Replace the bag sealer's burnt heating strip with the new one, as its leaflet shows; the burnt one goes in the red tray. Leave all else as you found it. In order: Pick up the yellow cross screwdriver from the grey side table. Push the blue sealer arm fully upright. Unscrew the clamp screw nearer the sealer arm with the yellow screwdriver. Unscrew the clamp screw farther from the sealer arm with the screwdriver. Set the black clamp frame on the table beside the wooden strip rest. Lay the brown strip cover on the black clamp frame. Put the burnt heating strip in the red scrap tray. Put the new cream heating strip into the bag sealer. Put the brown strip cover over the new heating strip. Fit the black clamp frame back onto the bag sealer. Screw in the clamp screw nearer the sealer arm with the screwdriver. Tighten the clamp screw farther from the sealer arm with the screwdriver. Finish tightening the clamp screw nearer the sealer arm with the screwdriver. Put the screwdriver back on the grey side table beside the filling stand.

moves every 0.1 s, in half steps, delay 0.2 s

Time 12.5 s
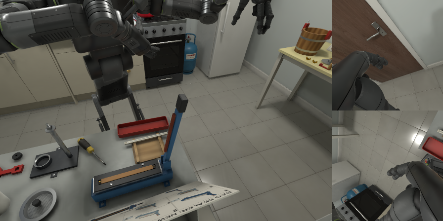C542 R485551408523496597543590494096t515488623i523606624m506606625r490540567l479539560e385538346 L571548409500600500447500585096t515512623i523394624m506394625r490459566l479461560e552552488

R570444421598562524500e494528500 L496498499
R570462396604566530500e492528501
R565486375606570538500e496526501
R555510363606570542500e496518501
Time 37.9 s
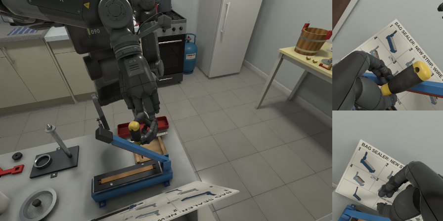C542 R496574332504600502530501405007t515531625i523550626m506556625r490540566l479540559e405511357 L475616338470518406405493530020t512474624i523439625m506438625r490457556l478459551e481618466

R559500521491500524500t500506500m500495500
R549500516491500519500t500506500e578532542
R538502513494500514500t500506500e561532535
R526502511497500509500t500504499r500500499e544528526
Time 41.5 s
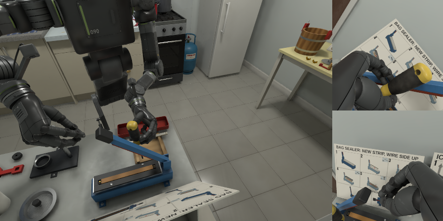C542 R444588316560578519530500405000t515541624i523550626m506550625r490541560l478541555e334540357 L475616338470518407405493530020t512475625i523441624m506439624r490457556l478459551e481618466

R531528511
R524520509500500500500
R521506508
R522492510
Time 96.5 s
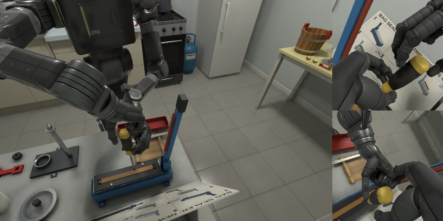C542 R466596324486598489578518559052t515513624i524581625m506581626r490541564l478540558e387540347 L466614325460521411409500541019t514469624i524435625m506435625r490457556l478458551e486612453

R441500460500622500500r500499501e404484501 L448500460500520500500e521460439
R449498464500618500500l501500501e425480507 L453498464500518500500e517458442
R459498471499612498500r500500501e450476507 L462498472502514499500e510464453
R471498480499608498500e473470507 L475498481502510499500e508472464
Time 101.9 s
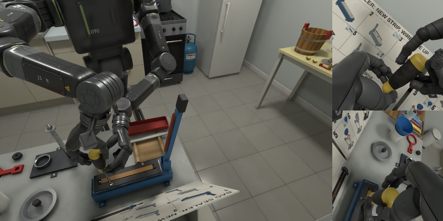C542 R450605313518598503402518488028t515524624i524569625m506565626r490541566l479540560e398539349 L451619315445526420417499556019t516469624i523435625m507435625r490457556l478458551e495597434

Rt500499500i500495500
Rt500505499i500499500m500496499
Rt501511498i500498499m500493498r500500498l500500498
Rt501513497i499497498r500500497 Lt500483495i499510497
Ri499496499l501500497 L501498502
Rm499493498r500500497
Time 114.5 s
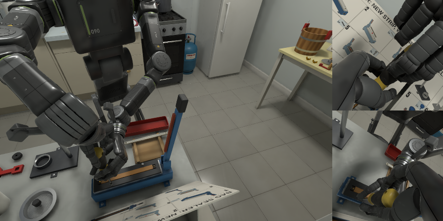C542 R451605314503598482480518596027t515522624i524564625m506564625r490542556l478542551e403543351 L447620309444517419418500557008t515465625i524442625m507442625r490460566l478461560e489593428

R499498504498502501500t501511498i499496499m500495498
R501498504498506501500t500502500i500499500m500499500
R501498502498514501500t500499500i500501500m500501500
R501498504500530500500t500499500i500502500m500501500
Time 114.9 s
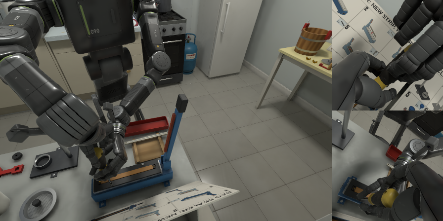C542 R451605314502598481482519596028t515522625i524565626m507565625r490542556l478542551e403543350 L447620309444517419418500557008t515465625i524442625m507442625r490460566l478461560e489593428

R501494504497564499500t500499500i500502500m500502500e458494488
R504490505495598497500t500498500i500503500m500503500
R506484505493618498500t500494500i500509500m500510500r500499502l500499501
R509482508495624497500t500490500i500514500m500514500r501497503l501497503e405484484
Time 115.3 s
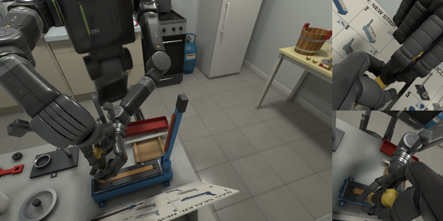C542 R451605314494598480520521596033t515520625i524567626m507567625r490542556l478542551e395542348 L447620309444517419418500557008t515465625i524442625m507442625r490460566l478461560e489593428

R509478508495624497500t500490500i500514500m500514500r500498506l500499504e408470493
R509478508492622496500t500495500r500499504l501499503
R508478506492616494500r500500503l500501504
R506488505494608494500r500500502l501499504e447458504
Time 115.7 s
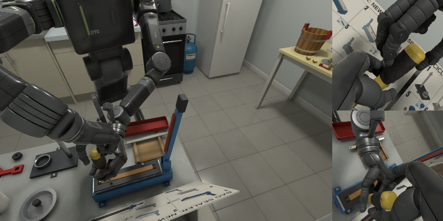C542 R452601315480597487585524547058t515510625i524582626m507583625r490540561l478540555e377537346 L447620309444517419417500557008t515465625i524442625m507442625r490460566l478461560e489593428

R503492503494600494500t500501500r500500502l501499504e466448506
R501494502494596495500r500500502
R501496502496592495500r500500502
R501496502496592495500r500500502
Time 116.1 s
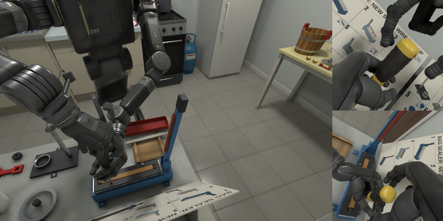C542 R452600316478598497597521487058t515510625i524583626m507584625r490540563l479539559e369528347 L447621309444517419418500557008t515465625i524442625m507442625r490460566l478461560e489593428

R501496502494594495500e509486501
R501496502494596495500
R500498500494604494500
R498498501494610494500e551486501
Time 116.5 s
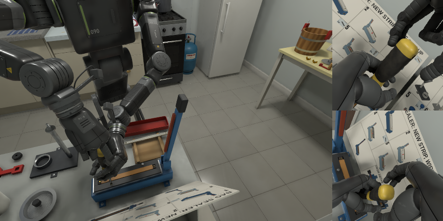C542 R452600316482598507571517431058t515510625i524583626m507584625r490540565l479539559e371524347 L447620309444517419418500557008t515465625i524442625m507442625r490460566l478461560e489593428

R499496503494616494500
R499496504494620494500
R499498504494622494500e577504505
R497498503494624495500
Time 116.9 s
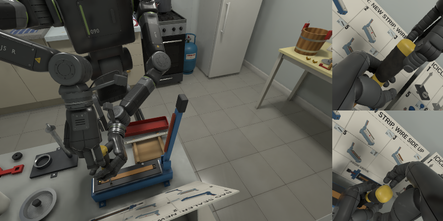C542 R452600316495599512504512401058t515510625i524583626m507584625r490540566l479539559e381523348 L447620309444517419418500557008t515465625i524442625m507442625r490460566l478461560e489593428

R497498505494624495500
R498498507496624495500e570528509
R498498507496624493500
R500496506496612495500
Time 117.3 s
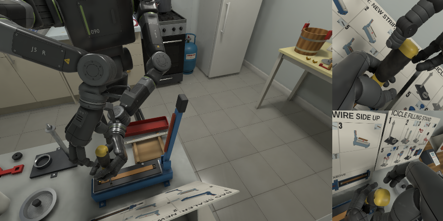C542 R452600316508599506428510431058t515510625i524583626m507584625r490540566l479539559e395526349 L447620309444517419417500557008t515465625i524442625m507442625r490460566l478461560e489593428

R500500506497570497500
R502498506498528501500
R499498504500504500500
hold
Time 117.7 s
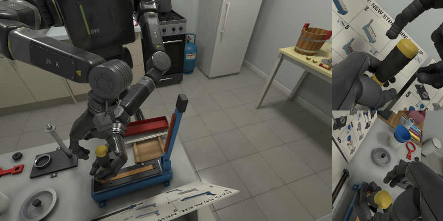C542 R452600316512599497402512487058t515510625i524583626m507584625r490540566l479539559e402530351 L447621309444517419418500557008t515465625i524442625m507442625r490460566l478461560e489593428

Rm500499500
R504502501501502502500t500504500i499495500m500495500
R512506498502504506500
R512512498502504506500t500504500i500495500m500495500
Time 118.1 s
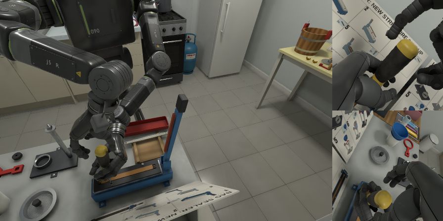C542 R452600316513599497402512486058t515510625i524583626m507583625r490540566l479539559e403531351 L447620309444517419418500557008t515465625i524442625m507442625r490460566l478461560e489593428

R506516500t500504500i500495500m500495500
R498516501t500504500i500495500m500495500
R497512503498498501500t500504500i500494500m500495500e509500501
R499506503t500504500i500494500m500495500e507500502
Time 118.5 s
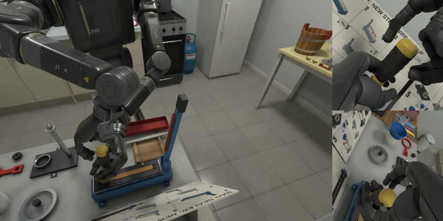C542 R454604315510600498401509489044t515516625i524575626m507575625r490540566l479539559e407534352 L447621309444517419417500557008t515465625i524442625m507442625r490460566l478461560e489593428

R501502504500498500500t500504500i500494500m500495500
Rt500505500i500494500m500495500
R501498502500496500500t500505500i500494500m500495500
R498498501502468499500t500505500i500499500m500495500
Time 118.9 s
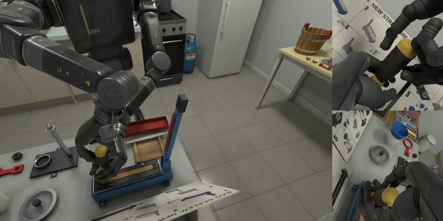C542 R454605315509600498401509488033t515521625i524568626m507569625r490540566l479539559e407534352 L447620309444517419417500556008t515465625i524442625m507442625r490460566l478461560e489593428

R493498498506422498500t500506500m500495500
R486498496510388497500t500500499m500495500e423464480
R486500496509376495500t500505499i500495499m500498499e412464482
R491500499507376496500t500511498i499493499m500496498r500501498l500500498e412474486
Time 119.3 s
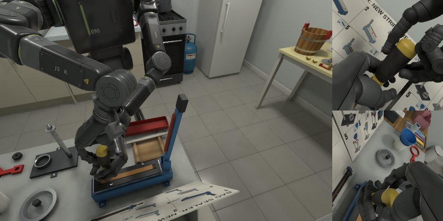C542 R453605315510599506417511446028t515524625i524568626m507565626r490540566l479539559e398530349 L447620309444517419418500557008t515465625i524442625m507442625r490460566l478461560e489593428

R496500501504376499500t501517496i499491498m499495497r500500497e413486490
R501500502503374501500t501517496l501500497
R503500503503374501500t501517496i499491498m500493498r500500497e424500497
R503500503503380501500r500500497l501501497
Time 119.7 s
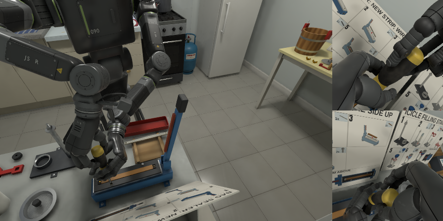C542 R451605314503599515476515404025t515525625i524565626m506564625r490540563l479539558e381526347 L447620309444517419418500557008t515465625i524442625m507442625r490460566l478461560e489593428

R503500503501388502500
R502500506501394502500r500500497l500500498e458514501
R501500504503402501500l500500498
R501500504503410501500
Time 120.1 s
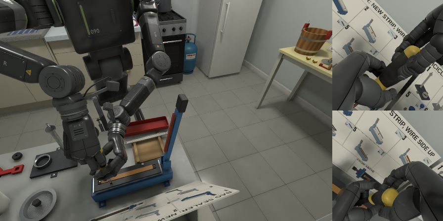C542 R451605315488599511561516422025t515525625i524565626m507564625r490540560l479540554e370527347 L447620309444517419418500557008t515465625i524442625m507442625r490460566l478461560e489593428

R503500503503412501500r500501498l500501498
R501500504503412501500
R499500504503410503500
R499500504503404503500t501516496r499501499l500501499
